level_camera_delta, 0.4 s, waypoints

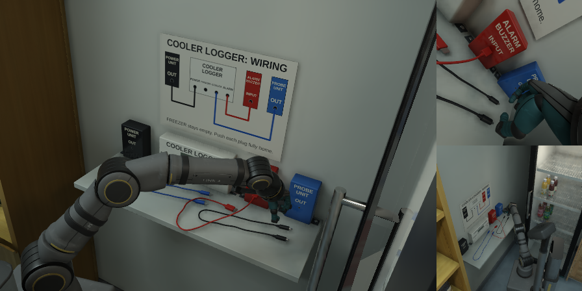R 221 681 796, 22 96 -16, 59 0 81, 14, tips 14 21 91, 14 58 91, 5 36 62. Base. Camera 746, 4 51 86, 100 -7 0

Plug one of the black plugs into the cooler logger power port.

R508536484489463478500t500500500i500500500m500500500 B500500500
